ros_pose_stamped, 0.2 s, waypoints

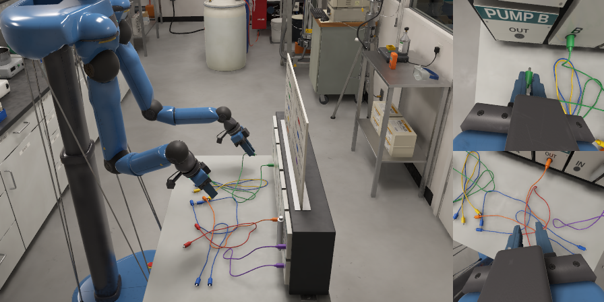R 407 -353 220, 46 21 -86, 42 -91 0, 28. L 619 120 98, 55 -13 -83, -25 -97 -2, 14. Base. Camera 365 -1627 1094, 7 87 -49, 100 -9 -3
right_pose: {position: {x: 0.4067, y: -0.3530, z: 0.2204}, orientation: {x: -0.943, y: -0.208, z: -0.254, w: 0.056}}
right_gripper: {position: 0.0276}
left_pose: {position: {x: 0.6192, y: 0.1204, z: 0.0985}, orientation: {x: 0.948, y: -0.122, z: 0.291, w: 0.029}}
left_gripper: {position: 0.0136}
base: {forward: 0.0000, left: 0.0000, turn_left: 0.000}

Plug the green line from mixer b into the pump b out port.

right_pose: {position: {x: 0.4073, y: -0.3532, z: 0.2201}, orientation: {x: -0.943, y: -0.208, z: -0.253, w: 0.056}}
left_pose: {position: {x: 0.6621, y: 0.1340, z: 0.0835}, orientation: {x: 0.951, y: -0.068, z: 0.302, w: 0.024}}
left_gripper: {position: 0.0000}
